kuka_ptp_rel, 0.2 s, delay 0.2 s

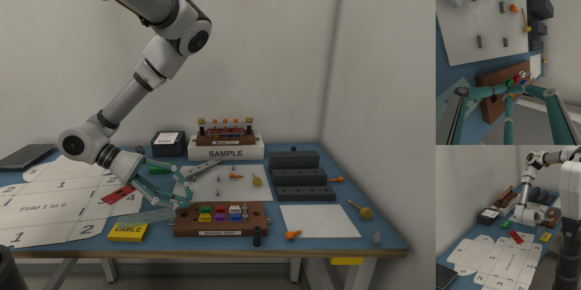R joints 76 18 -135 104 -112 103 44, 287 -290 54, 3 -82 -57, -55 -49 68, 8, tips 0 -11 199, 5 2 197, -13 8 199. Torso joints 528. Base. Camera -218 -435 435, 91 11 -41, 10 -99 -4

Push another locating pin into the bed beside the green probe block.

PTP_REL {A1 1.52, A2 1.38, A3 -0.23, A4 0.76, A5 1.05, A6 -2.41, A7 -8.88}
GRIP(0.0)
